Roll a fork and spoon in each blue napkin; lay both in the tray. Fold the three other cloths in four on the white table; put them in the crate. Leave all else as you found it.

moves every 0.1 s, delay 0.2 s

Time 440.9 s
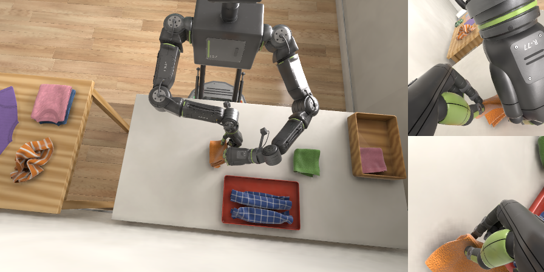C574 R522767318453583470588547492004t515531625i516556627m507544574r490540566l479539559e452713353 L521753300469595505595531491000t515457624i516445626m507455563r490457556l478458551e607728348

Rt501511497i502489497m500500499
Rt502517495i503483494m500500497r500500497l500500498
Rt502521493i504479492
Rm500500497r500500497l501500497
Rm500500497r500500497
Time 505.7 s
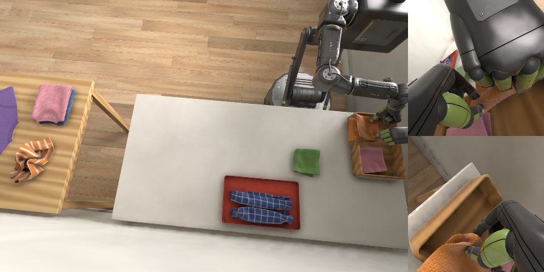C574 R705758340468591474595532497001t515532625i517552625m506545563r490543556l478542551e627713374 L704758321466594501594534497000t515458623i516439625m507455563r490457556l478459551e788735375

hold
hold
hold
hold
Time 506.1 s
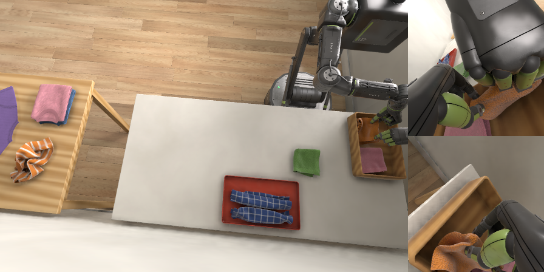C574 R705759340469591474595532497001t515532625i517552625m506545563r490543556l478542551e627714374 L705759320467594501594533497000t515458623i516439625m507455563r490457556l478459551e789734374

R499498501
R498498501
hold
hold
hold
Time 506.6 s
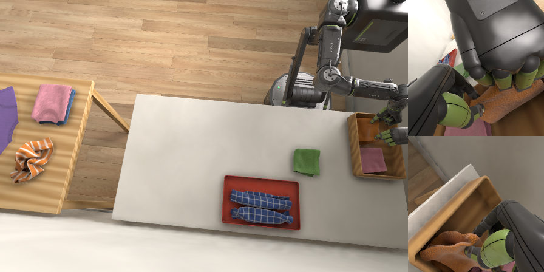C574 R705758340469591474595532497001t515532625i517552625m506545563r490543556l478542551e627714374 L705758320467594501594533497000t515458623i516439625m507455563r490457556l478459551e789734374

R500499501 L500499501
R502501501500500499500 L502501501500500499500
R504502501 L504502501
R504502500499500499500 L504502501500500498500
R504502500499500499500 L504501501
R504502501500500498500 L504501501
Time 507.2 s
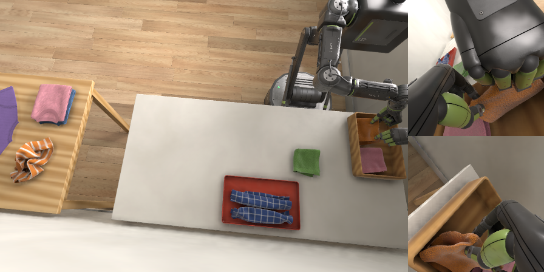C574 R706759340469592474595531497001t515532625i517552625m506545563r490543556l478542551e628714374 L706759320468595501595533497000t515458623i516439625m507455563r490457556l478459551e789734375

R504501501 L504502501500500499500
R504501501 L504502500
R504502501500499499500 L504502500500500498500
R504502501 L504502501
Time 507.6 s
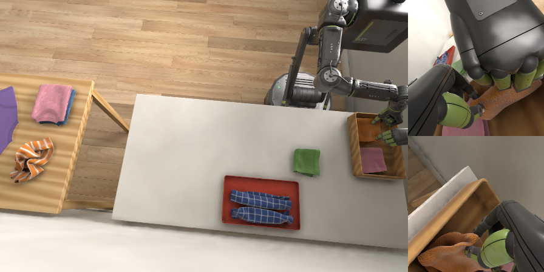C574 R709760340471592474596529497001t515532625i517552625m506545563r490543556l478542551e629715374 L708761320469595501595531497000t515458623i516439625m507455563r490457556l478459551e790734375

R504502501500500498500 L504501501500500499500
R504502501 L504501501500500499500
R504502500499500499500e504498499 L504502500
R504502500499500499500 L503502500500501498500
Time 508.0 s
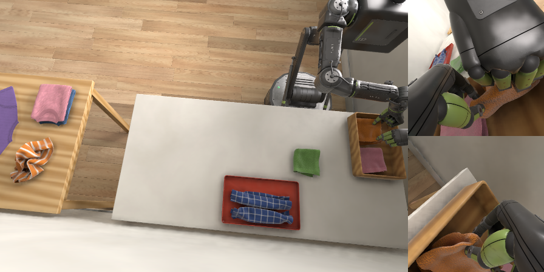C574 R711762340473593474596527497001t515532625i517553625m506545563r490543556l478542551e630717374 L710762320471596501596529497000t515458623i516439625m507455563r490457556l478459551e791733376

R504501500500500498500 L503502501
R503502501500500498500 L503502501500500498500
R503502501 L504503501
R503503501500500498500 L503502501500500498500
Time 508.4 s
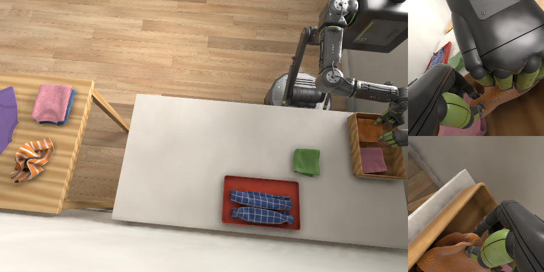C574 R713763339474593473597526497001t515532625i517553625m506545563r490543556l478542551e631716374 L712763319473596501596527496000t515458623i516440625m507455563r490457556l478459551e791733376

R503503501500500498500 L503503501
R503503501500500498500 L503502501499500498500
R503503501500500498500 L503503501
R503503501500500498500 L503503501500500498500
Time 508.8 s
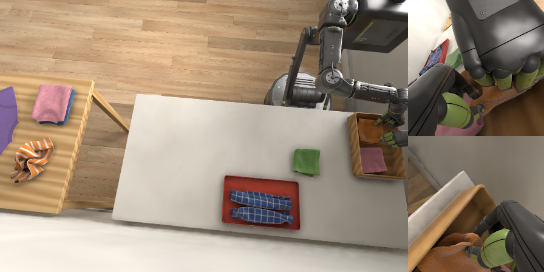C574 R715765339477593473597523497001t515533625i517553625m506545563r490543556l478542551e632718374 L714765319475597501597525497000t515458623i516440625m507455563r490457556l478459551e791733376

R503503501499500498500 L502503500500500498500
R502503501499500498500 L502503500500500497500
R502504501500500498500 L502503501
R502504500500500497500 L502503501500500498500
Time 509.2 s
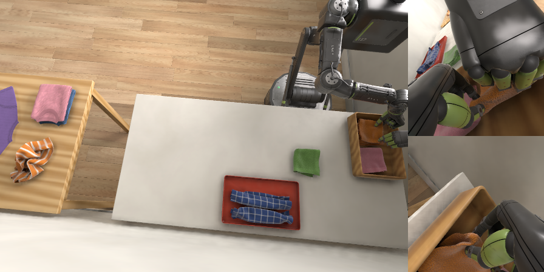C574 R716766339479594473598521497001t515533625i517553625m506545563r490543556l478542551e632720375 L716767319478597501597522497000t515458623i516440625m507455563r490457556l478459551e792733376

R502504501500500497500 L503503501500500498500
R502503501500500498500 L502503501500500497500
R502502501500500498500 L502503501
hold
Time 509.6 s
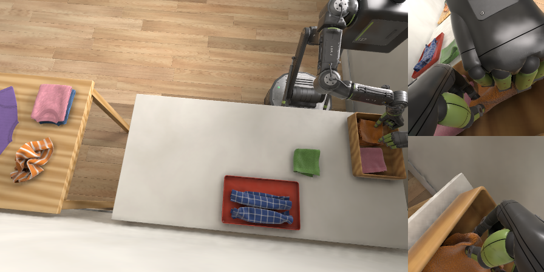C574 R718769338483595473598517497001t515533625i517553626m506545563r490543556l478542551e632722375 L717769319481598501598519497000t515458623i516440625m507455563r490457556l478459551e792733376

hold
R499499501
hold
Rt503522492i503481491l500500501 Lt502485494i503519493m500500501r500500501
R499498501t502510496i501494497m500500503r500500503l501498502 L499498501t501497498i502508497m500501504r500501502l501501502
Rt501495499i499512500m500497506r500499504l500499504 L499497501t500513501i500494500m500501509r500502505l501502506
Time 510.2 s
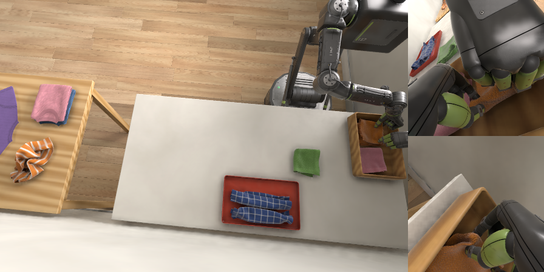C574 R718770338484595473599516497001t515533625i517553626m506545563r490543556l478542551e632723375 L718770319482598501598518497000t515458623i516440625m507455563r490457556l478459551e792733376

R499497501t500489500i498518500m500499510r500498508l500498505 Lt500519501i500488500m500501506r500502508l500501505
Rt501488500i498518499l500499504 L498497501t500519501i499487501l500501503
R499497501l500500502 Lt500511500i499492500m500500502r500500504l500500502
Rt500497500i499503500m500500502r500500502l501500502 L499497501t500503500i500498500m500500504r500500502
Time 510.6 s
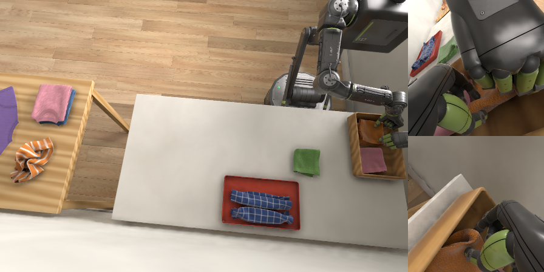C574 R718769338484595473599516497017t515524624i515570625m507543572r490541563l478539556e632723375 L717769319482598501598518497017t515476624i516430625m507456570r490460564l478460556e791733376

R499497501i500499501 Li500501500r500500502l500500502
Rt500501500r500499501 L499497501
R499498502l500500502
R498498502500500501500 L499497501l501500501
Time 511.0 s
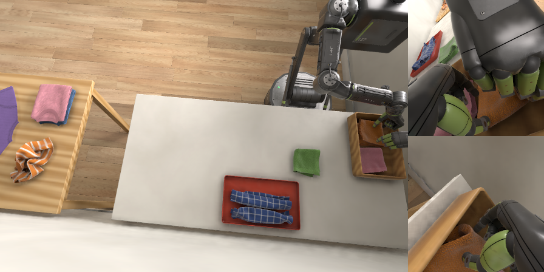C574 R718768338484595473599516497022t515521624i515573626m507543574r490541566l479539558e632722375 L717768319482598501598518497022t515479624i515428626m507457574r490460566l478461558e791733376

R498497501 L499497501499500500500
R499495501500500500500 L499495501
R499492501500500499500 L498492501500500499500
R498486502500500498500 L497486501500501498500
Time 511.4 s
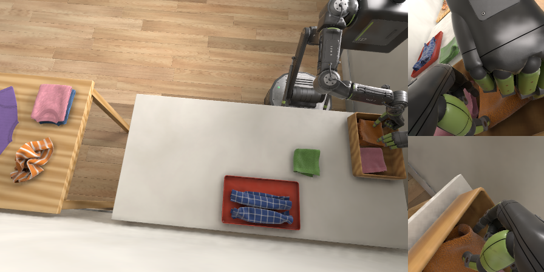C574 R718768339483595473599517497021t515522624i515573626m507543574r490540566l478539560e632722375 L717768319482598500598518497021t515479624i515428626m507456574r490460566l479461559e792732376

R496480501500501498500 L495480501500501498500
R494477501500502497500 L493477500500501497500
R491478502500501497500 L490477501500501496500
R488479502500501496500 L486478501500502496500
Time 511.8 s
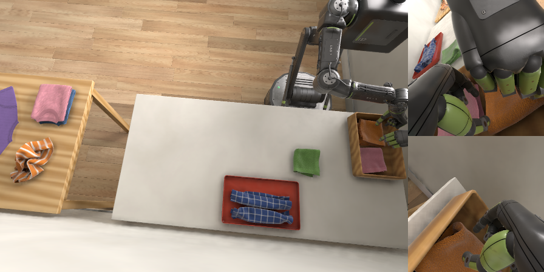C574 R717760339486595473599513496021t515522624i515572626m507543574r490540566l478539560e629719375 L716760319486599501599514495021t515479624i515428626m507456574r490460566l479461559e790729373

R485479502500502496500 L484479501499502496500
R484480502500502496500 L483481501499501496500
R484481502500501496500 L483481502500501496500e487485488
R486484502499501496500 L485483502500501496500
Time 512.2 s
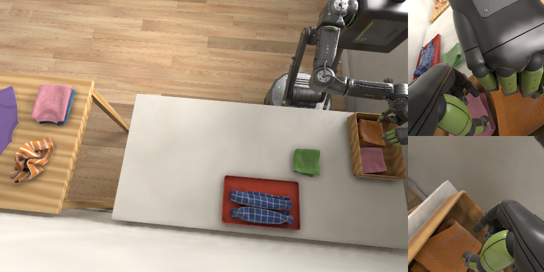C574 R712753339490596473599508494021t515522624i515572626m507543574r490540566l478539560e624718376 L711753319491600500599509493021t515479624i515428626m507456574r490460566l479461559e787725370

R489487502499501497500 L488486501500501497500
R492491502500501498500 L491491501500501498500
L496495501
hold
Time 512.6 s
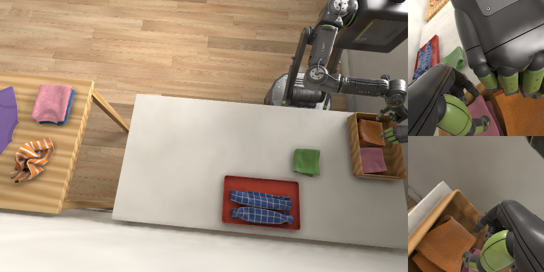C574 R707747340495596472600503492021t515522624i515572626m507543574r490540566l478539560e617716377 L705747319496600500600504491021t515479624i515428626m507456574r490460566l479461559e782720366

R500499501
hold
B501498500
B504492500
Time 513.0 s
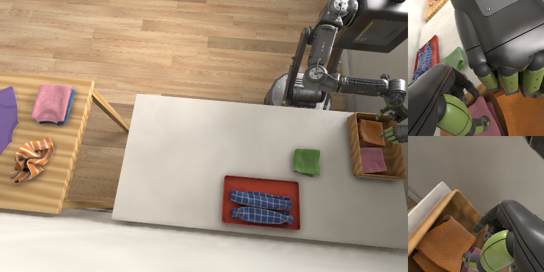C574 R707746340495596473600503492021t515522624i515572626m507543574r490540566l478539560e616716378 L705746319496600500600504491021t515479624i515428626m507456574r490460566l479461559e781719365

B509483500
B514474501
B519465501
B523458501
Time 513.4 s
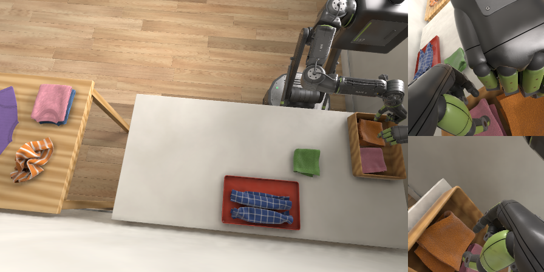C574 R703746338495596472600503492021t515522624i515572626m507543574r490540566l478539560e613716376 L701746318496600500600504491021t515479624i515428626m507456574r490460566l479461559e777719364

B527451501
B529447502
B531443502
B532441501
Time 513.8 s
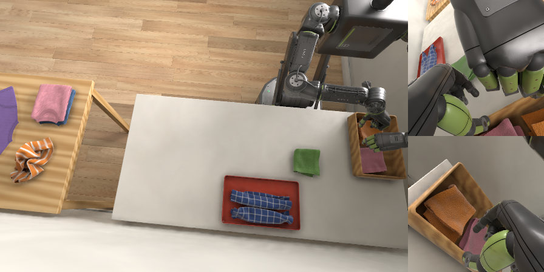C574 R682746330495596473600503492021t515522624i515572626m507543574r490540566l478539560e594716369 L680746310496600500600504492021t515479624i515428626m507456574r490460566l479461559e758719357

B532439501
B531441502
B531443502
B529447501
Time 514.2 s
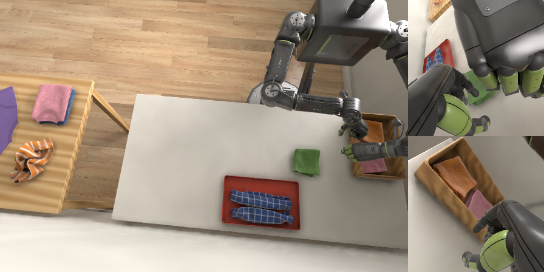C574 R655747320495596473600503493021t515522624i515572626m507543574r490540566l478539560e568716358 L654746299496600500600504492021t515479624i515428626m507456574r490460566l479461559e733719347

B526452501
B522459501
B518467501
B513475501
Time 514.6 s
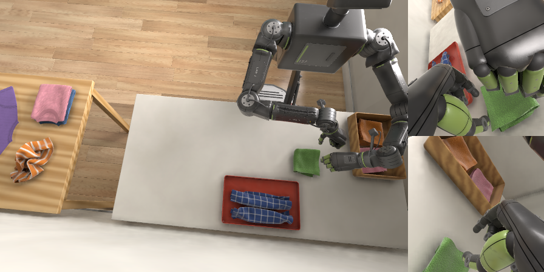C574 R632747311496596473600502493021t515522624i515572626m507543574r490540566l478539560e544716348 L630746290497600500600503492021t515479624i515428626m507456574r490460566l479461559e709719338

B509484501
B504493500
hold
hold
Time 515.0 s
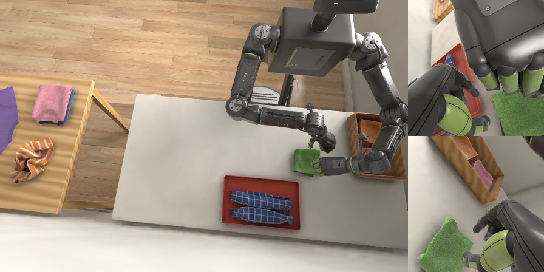C574 R622746307496596472600502493021t515522624i515572626m507543574r490540566l478539560e532716343 L620746286497600500600503493021t515479624i515428626m507456574r490460566l479461559e697719334

hold
hold
hold
R496503501500501498500t500499500i500501500 L495503501500501498500t500501500i500499500
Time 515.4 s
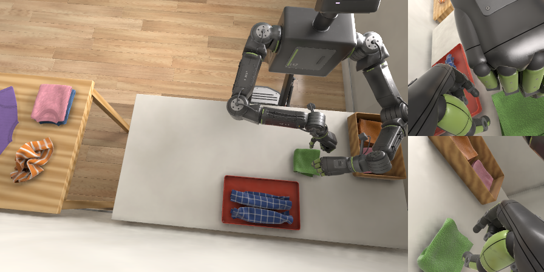C574 R623746307495596472600503493021t515522624i515572626m507543574r490540566l478539560e532716343 L621746287496600500600504493021t515479624i515428626m507456574r490460566l479461559e696719333

R493507503499501496500 L492507502499501496500
R488513503499502493500 L488512503499502494500
R486516503499503491500t500499500 L484515504499503492500
R484519503499503491500 L482518503499503491500
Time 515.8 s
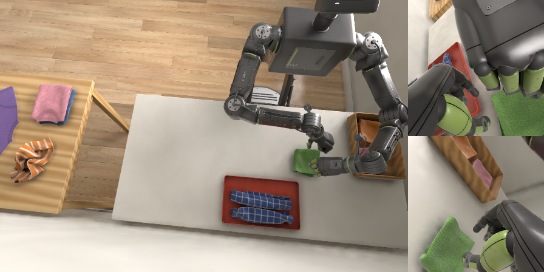C574 R621749307499596472600499492022t515521624i515573626m507543574r490540566l478539560e529718345 L619749286500600499600500491022t515479624i515427626m507456574r490460566l479461559e695720333

R485519503499503491500 L483518503499503491500
R485519503499503490500 L484518503499503491500
R486519503499504490500 L484518503499503491500
R487520502500503492500 L485519503499503491500
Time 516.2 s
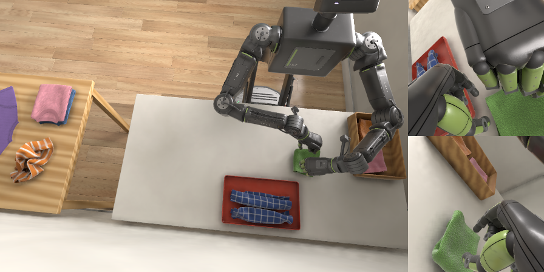C574 R615757308511595470598485488023t515520624i515573626m507543574r490540566l478539560e520728352 L612757288513599498598487487023t515479624i515427626m507456574r490460566l479461559e687720330

R490520502500502493500 L488520503499503492500
R493521502499502496500 L492521502
R497522502499501498500 L496522502
R500518501 L499518501
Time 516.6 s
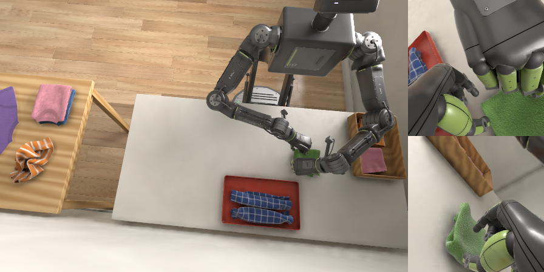C574 R610766309521593469595473484023t515520624i515573626m507543574r490540566l478539560e512736361 L607766288525597496595475483023t515480624i515427626m507456574r490460566l479461559e677721328

R501512501 L501513501
R501506501 L501506501
hold
R500499501
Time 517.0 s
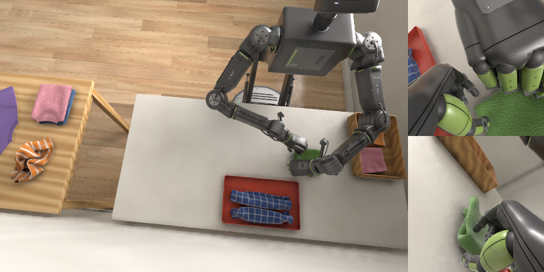C574 R610773309522592468595472484023t515520624i515573626m507543574r490540566l478539560e512740364 L606773289525597496595475483023t515480624i515427626m507456574r490460566l479461559e676724329

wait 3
R501499501
L501499501
R501499501
R501499501 L501499501
hold
hold
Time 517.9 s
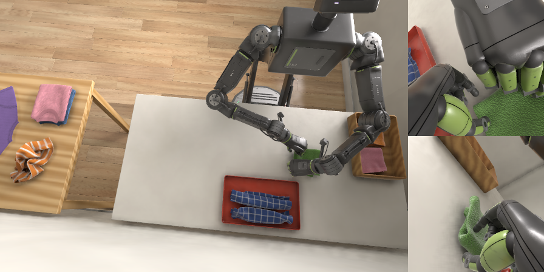C574 R610773309522592468595472484023t515520624i515573626m507543574r490540566l478539560e512740364 L607773288525597496595475483023t515480624i515427626m507456574r490460566l479461559e676725329

hold
R501500500501500501500 L501500501500500499500
R501501500 L501501501
R501502500 L501501501
L501501501
R501501500 L501501501
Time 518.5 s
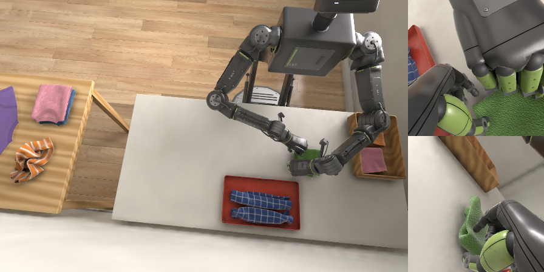C574 R610774309521593469595473484023t515520624i515573626m507543574r490540566l478539560e513740364 L607774288526597496595474483023t515480624i515427626m507456574r490460566l479461559e676725329

R501501500 L501502501
R501502500 L501502501
L501501501
R500501501 L501501500
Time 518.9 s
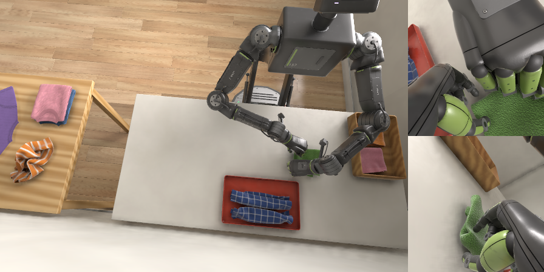C574 R611775308521593469595473484023t515520624i515573626m507543574r490540566l478539560e513740364 L607775288526597496595474483023t515480624i515427626m507456574r490460566l479461559e676725329

R501502501 L501501500
R501502500 L500501501
R501501500 L500501501
R501501500 L501502501
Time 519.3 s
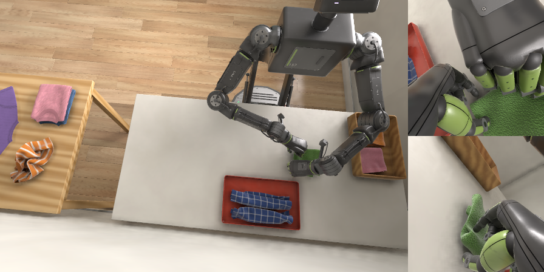C574 R611776308521593469595473484023t515520624i515573626m507543574r490540566l478539560e513741364 L607776288526597496595474483023t515479624i515427626m507456574r490460566l479461559e676726329

R501502500
L501501501
R501501500i500500499 L501501501
hold
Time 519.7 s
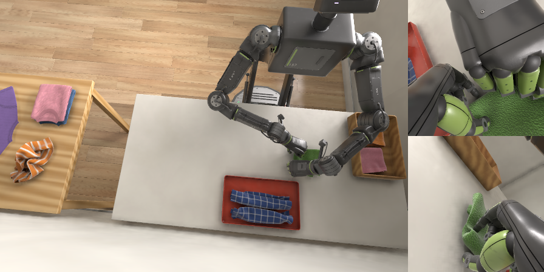C574 R611777308521593469595473484023t515520624i515573626m507543574r490540566l478539560e514741364 L608777288526597496595474483023t515479624i515427626m507456574r490460566l479461559e676726330

Lt499500500
R500500501
Li499499500
Rt500504500i500497500 Lt500495500i500505500
R500500501499500500500i500497501
Rt500504500 Lt500495500i500506500
Rt500503500i500496500 Lt500495500i500506500
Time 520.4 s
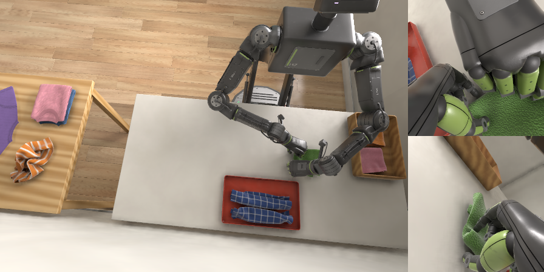C574 R611777308521593469595473484022t515521624i515573625m507543574r490540566l478539560e514741364 L608777288526597496595474483021t515479624i515428626m507456574r490460566l479461559e676727330

Rt500503501i500494500 Lt500495500i500506500
Rt500503501i500494500 Lt500494500i500506500
Rt500504500i500494500 Lt500494500i500506500
Rt500506500i500493500 L500500501t500493500i500506500
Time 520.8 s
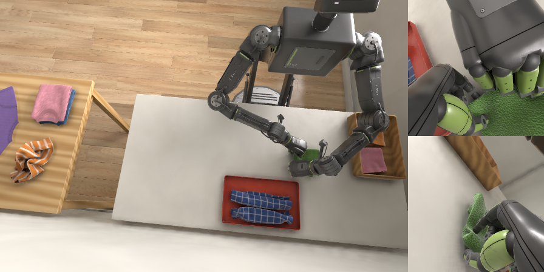C574 R611777308521592468595473484015t515526625i515569626m507543574r490540566l478539560e514741364 L608777288526597496595474483013t515474625i515436626m507456574r490460566l479461559e676727330

Rt500506499i501493499 Lt500492499i501507499
R500500500t500505500i501492500 Li501507500
Rt500505499i501491499 Lt501496499i501507500
Rt500505500i500497499 Li501507499
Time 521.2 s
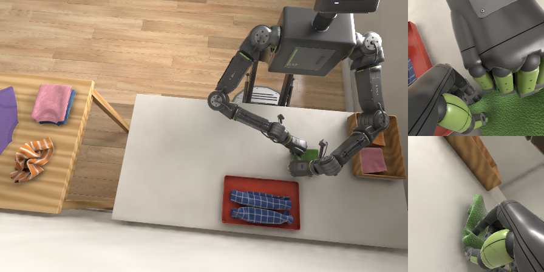C574 R611777308521592468595473484007t515532625i515565626m507543574r490540566l478539560e514741364 L608777288526597496595474483007t514471625i516443626m507456574r490460566l479461559e676727330

R500501501500500500500t500506500 L500501501i501509498
Rt500506500 Lt501488497i502511497r500500499
Rt500508499 Lt502479494i503517493m500500497r500500497l500500497
Rt501509499 Lt503472491i505523490
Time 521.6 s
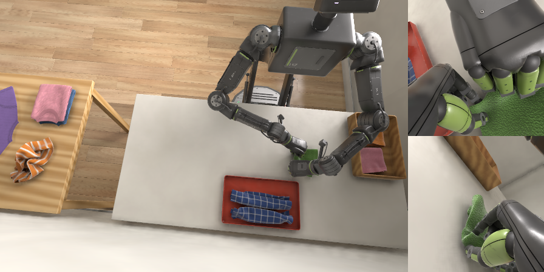C574 R611777308521592468595473484005t515534625i515564626m507543574r490540566l478539560e514741364 L608777288526597496595474483006t515472625i516447626m507456574r490460566l479461559e676727330

Rt501509499 Lt502471491i502523489m500500497r500500497l501500497
Rt501508497i501492498 Lm500500497r500500497l501499498
Rt503516494i503483495m500500497r500501498l501500498 Lm500500497r500500497l501499498
Rt503522491i504476492r500500497 Lm500500497r500500497l500500498
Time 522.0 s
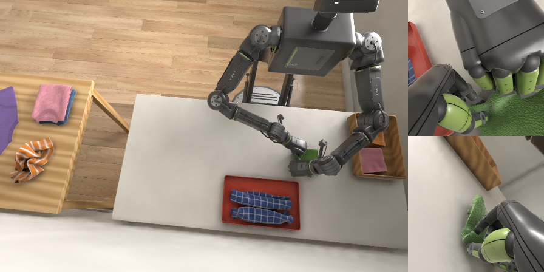C574 R611777308521592468595473484002t514538626i515565626m507543574r490540566l478539560e514742364 L608777288526597496595474483002t514470625i518450625m507456571r490460563l479461556e676727330

Rt503523491i504475491m500500497r500500497l501500497 Lm500500497r500500497l500500498
Rm500500497r500500497 Lm500500497l500500498
R500501501t504521491i504477491m500500497r500500497l500500498 Lm500500497r500499497l500499498
Rm500500497r500500497l500500498 Lm500500497l500499498
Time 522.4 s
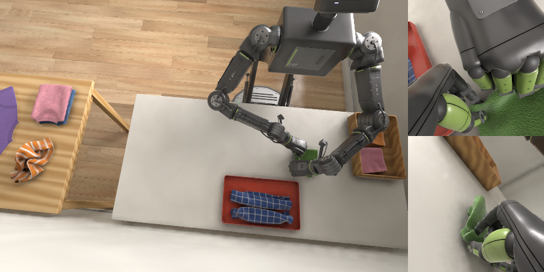C574 R611777308521592468595473484000t514542624i515563626m507543572r490540563l479539557e514742364 L608777288526597496595474483002t514469625i517449626m507456567r490460560l479460554e676727330

Rm500500497r500500497l500500498 Lm500499498
R500499501m500500497r500501497l500501498 L500498500499500501500r500499499l500499499
R500495501m500500497l500501498 L500494500m500499499
R500489501500500502500m500500497r500501498l500501498 L501488500500500502500r500498499
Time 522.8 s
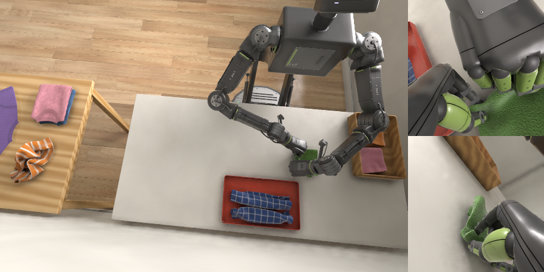C574 R611777308521592468595472484000t514542624i515563626m507544568r490540560l479540555e514742364 L608777288526597496595474483002t513469625i517449626m507456564r490459557l478459551e676727330

R500483500501500502500l500501498 L501482501
R501479501501500502500m500501498r500501499 L501479502500500503500
R501477501500500503500l500501499 L501478502500500503500
R501477501500499504500r499501499 L501478501501499504500
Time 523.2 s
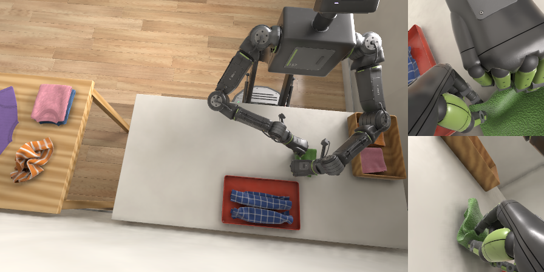C574 R611773307520593469595474484000t514543624i515562626m507544564r490541557l478541552e514740362 L608773288524597496596476483002t513469625i517449626m507455563r490457556l478458551e678725330

R501478501501499506500r499501499 L500478501501499506500
R500479501501500507500r499501499 L500479501501500507500
R500478502501500506500 L501479502501500506500
R500478502501499506500 L501478502501499506500
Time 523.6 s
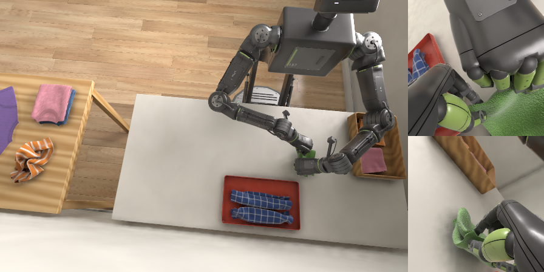C574 R611764308514594470597480484000t514543624i515562626m507545563r490542556l478542551e515734358 L608764289517598497597482484002t513469625i517449626m507455563r490457556l478458551e680723329

R500478502501499506500r500501500 L500478502501499506500
R500479501501499506500 L500479502501500506500
R500479501501499506500 L500479502501500506500
R500481502501500506500 L500481501500500506500
